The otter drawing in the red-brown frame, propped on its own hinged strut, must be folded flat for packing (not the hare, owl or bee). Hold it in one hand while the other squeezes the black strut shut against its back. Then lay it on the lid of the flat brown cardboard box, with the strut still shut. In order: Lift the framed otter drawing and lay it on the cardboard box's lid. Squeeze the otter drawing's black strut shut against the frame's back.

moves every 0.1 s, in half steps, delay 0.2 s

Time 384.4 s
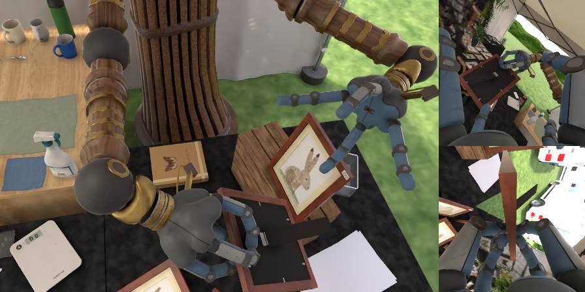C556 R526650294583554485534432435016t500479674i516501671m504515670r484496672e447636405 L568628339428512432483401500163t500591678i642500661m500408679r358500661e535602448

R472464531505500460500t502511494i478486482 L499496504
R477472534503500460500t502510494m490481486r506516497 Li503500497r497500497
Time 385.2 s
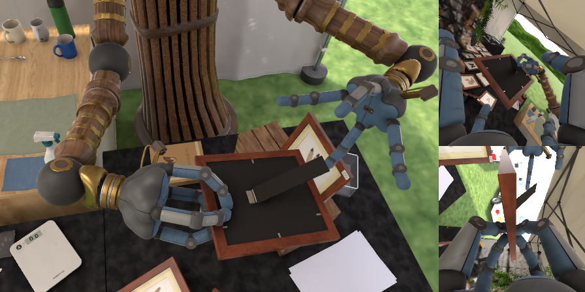C556 R516637306599504486493427432016t500479674i516500671m503514670r483496672e444659419 L567628339427513433483401500163t500591678i638500664m500408679r362500664e535602448

R500498512500498490500t502510495
Rt502510495 Li506500495r494500495
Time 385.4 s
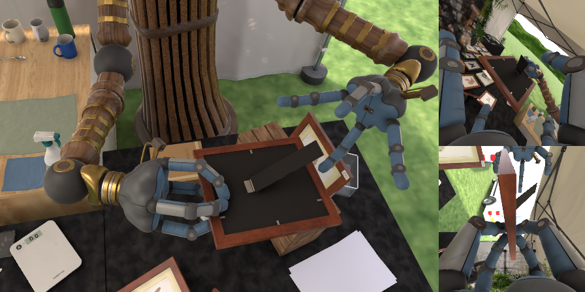C556 R515637310599494486486428432016t500479674i516500671m503514670r483496672e445663423 L567628339427513433483401500163t500591678i637500665m500408679r363500665e535602448

Rt502510495 Li505500496r495500496
Rt502510495m487481485 Li504500496r496500496
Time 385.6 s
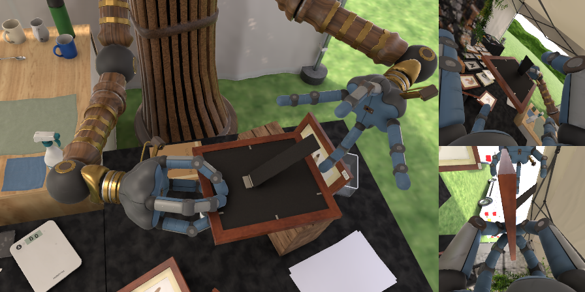C556 R515637312599491487484428432016t500479674i516500671m503514670r483496672e445664424 L567628340427513433483401500163t500591678i640500663m500408679r360500663e535602448

R501494506503500496500t502510495 Lr497500497
Rt502510495m487480484 Li502500498
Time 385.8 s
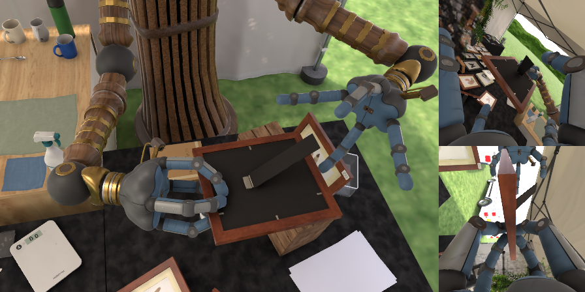C556 R515637311599490487484428432016t500479674i516500671m503514670r483496672e445664424 L567628339427513433483401500163t500591678i643500661m500408679r357500661e535602448

Rt503510495 L499496506
Rt503510495
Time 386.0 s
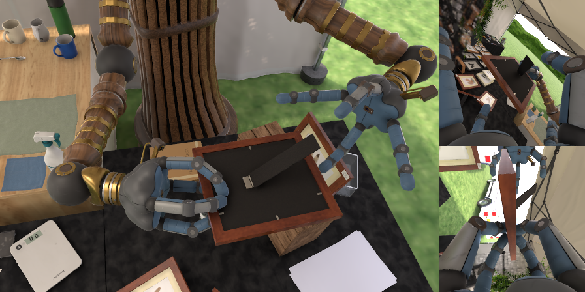C556 R515637311599490487484429432016t500479674i516500671m503514670r483496672e445664424 L567628339427513433483401500163t500591678i645500659m500408679r355500659e535602448

Rt503510495i478488482
Rt503510495m486480484r507515496
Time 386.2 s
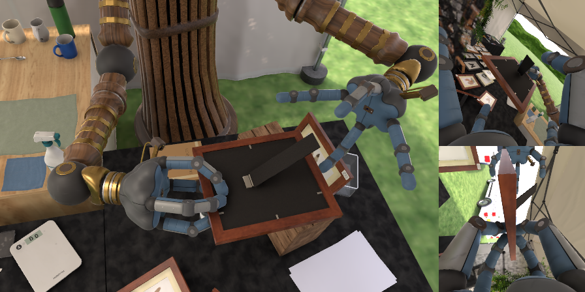C556 R515637312599490487484429432016t500479674i516500671m503514670r483496672e445664424 L567628340427513433483401500163t500591678i646500658m500408679r354500658e535602448

Rt503509495
Rt503509495m486480483
Rt503509495 L496498499500508498500
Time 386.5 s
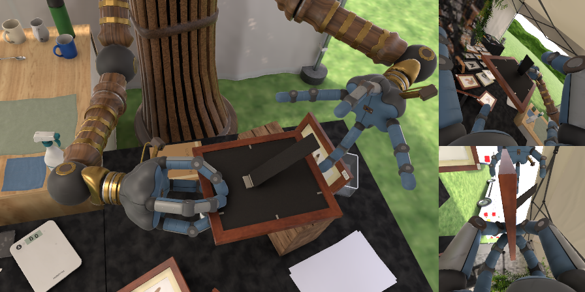C556 R515637312599490487484429432016t500479674i516500671m503514670r483496672e445664424 L567628340427513433483401500163t500591678i646500657m500408679r354500658e534602448

Rt503509495 L489498492501516496500
Rt503509496m485480483 L483500485499522494500
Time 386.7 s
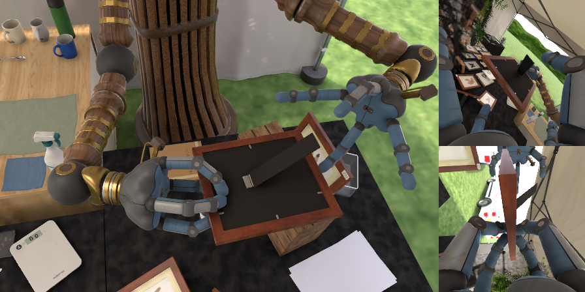C556 R515637312599490487484429432016t500479674i516500671m503514670r483496672e445664424 L567628339427513433483402500163t500591678i646500657m500408679r354500658e534602448

Rt503509496 L473502479499524494500
Rt503509496 L460506474501516496500
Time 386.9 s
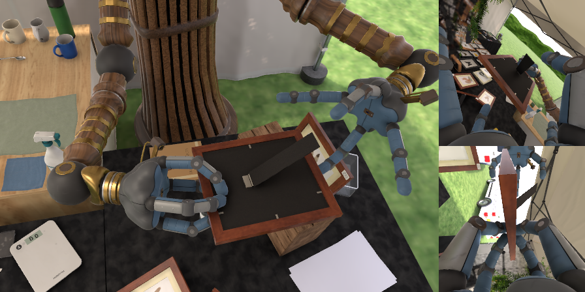C556 R515637312599490487484429432016t500479674i516500671m503514670r483496672e445664424 L565628338422514439481402501163t500591678i646500657m500408679r354500658e539603448

Rt503509495 L450506472500508498500t500497500m500504500
Rt503509495 L451506477500502500500t500491500m500509500
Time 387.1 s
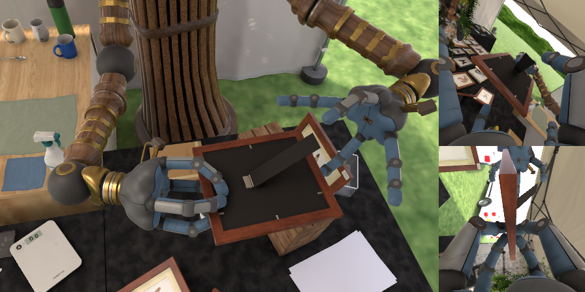C556 R515637311599490487484429432016t500479674i516500671m503514670r483496672e445664424 L562629335417516446479402503163t500591678i646500657m500408679r354500658e545603448

Rt503509495 L462506483502500502500t500488500m500513500
Rt503509496 L481508494503498505500m500513500
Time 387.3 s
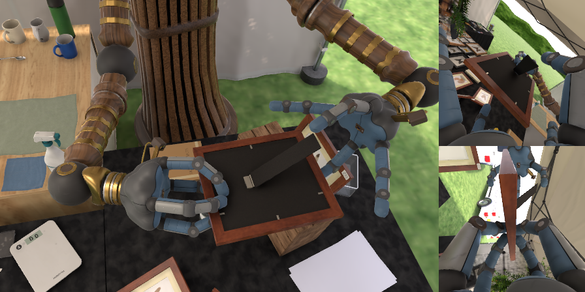C556 R515637311599490487484429432016t500479674i516500671m503514670r483496672e445664424 L556630331416517448479402503159t500590678i646500657m500411679r354500658e547603448

Rt503509496 L501508504505498507500t500495500m500513500
Rt503509496 L510506510504498509500t500496500m500513500
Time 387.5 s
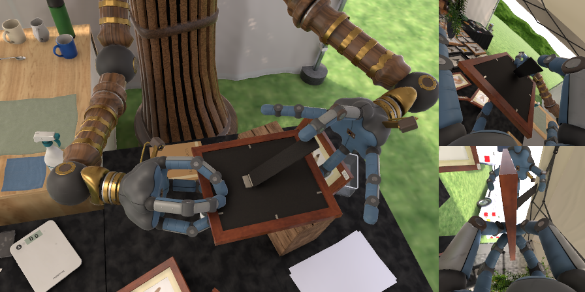C556 R514637312599490487483429432016t500479674i516500671m503514670r483496672e445664424 L552631329416516449480402502142t500581678i646500658m500419678r354500658e547604448

Rt503509495 L514506511504498509500t500494500m500512500
Rt503509495 L514508511505500507500t500492500m500512500
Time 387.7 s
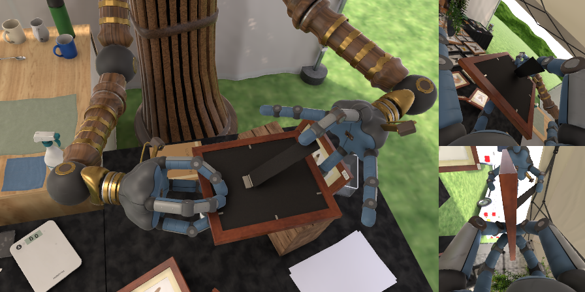C556 R515637312599490487484429432016t500479674i516500671m503514670r483496672e445664424 L553632329416515448483402500132t500579678i646500657m500427678r354500658e547604448

Rt503509495 L512508510505500507500t500491500m500512500
Rt503509496 L510506510506498509500t500489500m500512500
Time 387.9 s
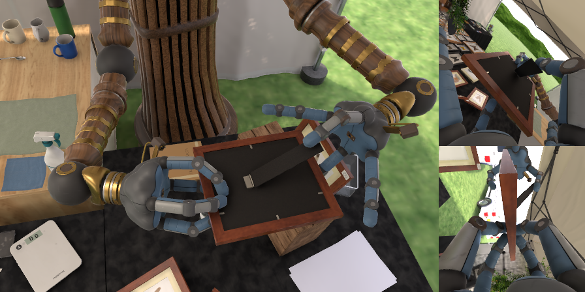C556 R515637312599490487484429432016t500479674i516500671m503514670r483496672e445664424 L554633330416513448486401498121t500575678i646500657m500434679r354500658e548605448

Rt503509496 L506504509506500509500t500488500m500512500
Rt503509495 L507502507505500507500t500489500m500512500
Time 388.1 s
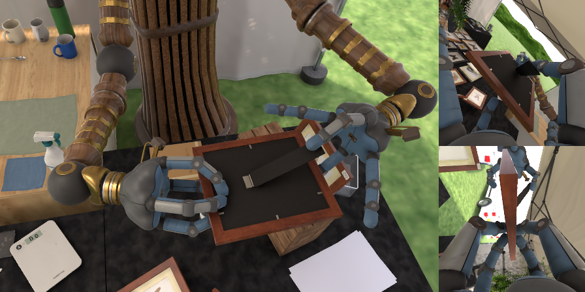C556 R515637312599490487484429432016t500479674i516500671m503514670r483496672e445664424 L556634331415512448489401496108t500569678i646500657m500442679r354500658e550606448

Rt503509495 L507502507505500507500t500489500m500511500
Rt503509495 L507502507504500509500t500489500m500511500
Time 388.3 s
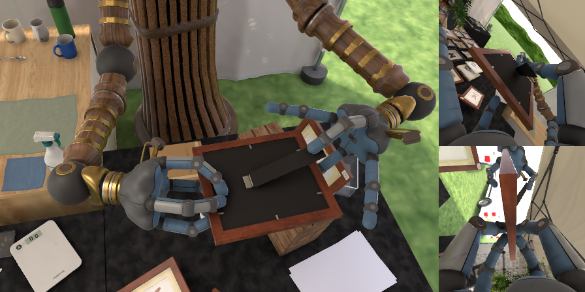C556 R515637312599490487484429432016t500479674i516500671m503514670r483496672e445664424 L556635331415510449492401494092t500561679i646500657m500449679r354500658e551606448

Rt503509496 L505500507504498509500t500489500m500512500
Rt503509496 L503500505507498507500t500489500m500510500
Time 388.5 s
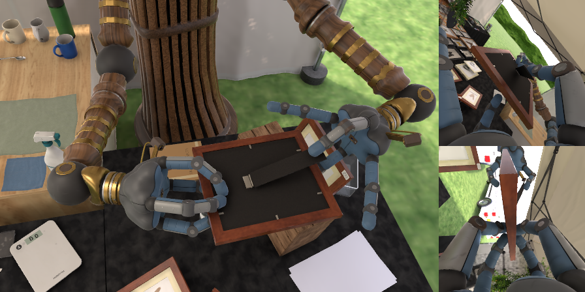C556 R515637312599490487484429432016t500479674i516500671m503514670r483496672e445664424 L557635331415509449495400492079t500554679i646500657m500456679r354500658e552607448

Rt503509495 L501500504507500507500t500489500m500505500
Rt503509495 L503500505505500507500t500489500m500503500
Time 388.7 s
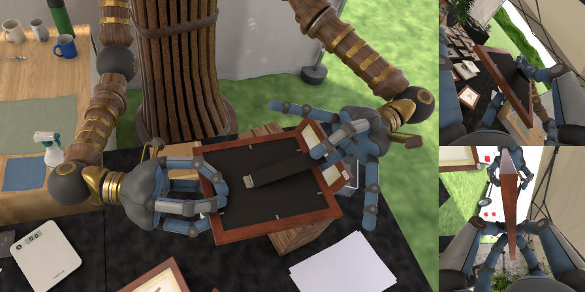C556 R515637312599490487484429432016t500479674i516500671m503514670r483496672e445664424 L557635331415507448498401490065t500547679i646500657m500463679r354500658e553607448

Rt503509495 L503500505505500507500t500499500m500504499
Rt503509496 L501500504505500507500t500492496i495500504m500517493r504500504
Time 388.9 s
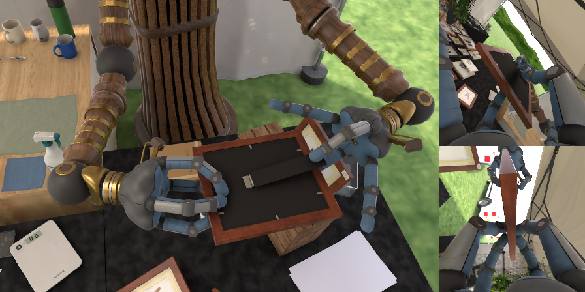C556 R515637312599490487484429432016t500479674i516500671m503514670r483496672e445664424 L557636331414506449501401487054t500540679i646500657m500466679r354500658e554607448

Rt503509496 L501500504503500505500t500483492i493500506m500528486r508500506
Rt503509495 Lt500477489i492500506m500532481r508500506
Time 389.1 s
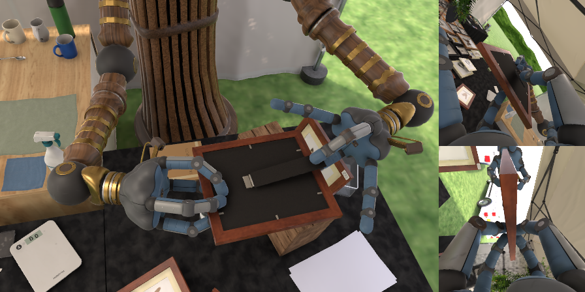C556 R515637312599490487484429432016t500479674i516500671m503514670r483496672e445664424 L558636331414505449504401485050t500538679i646500658m500469678r354500658e555608449

Rt503510495 Lt500487493i492500506m500520488r508500506
R501496504t503510495m486481484 L501496506t500493497i492500506m500511495r508500506
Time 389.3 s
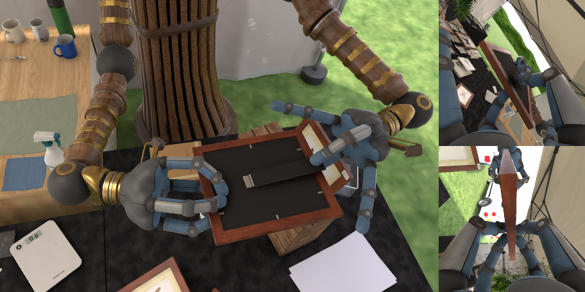C556 R515637312599490487484429432016t500478674i516500671m502514670r483496673e445664424 L558636331414504449505401484019t500525673i641500662m500487670r360500663e556608449

Rt503510495 Lt500492496i492500505m500513493r508500505
Rt503510495 Lt500488494i492500505m500516491r508500505
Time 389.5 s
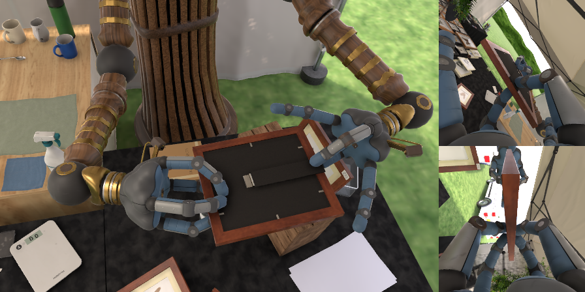C556 R515637312599490487483429432016t500478674i516500670m502514670r482496673e445664424 L558636331414504449505401484012t500522672i636500665m500491668r364500665e556608449

Rt503510495 Lt500482492i492500505m500519490r508500505
Rt503510495 Lt500481492i492500505m500520490r508500505
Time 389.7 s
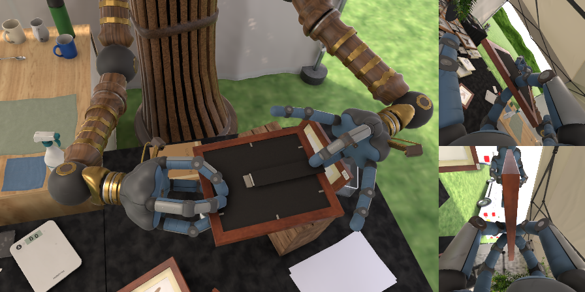C556 R515637312599489487483429432016t500478674i516500670m502514670r482496673e445664424 L558636331414504449505401484011t500523673i631500669m500492668r370500669e556608449

Rt503510495 Lt500480491i491500505m499522488r509500505
Rt503510495 Lt500479488i492500504m499524484
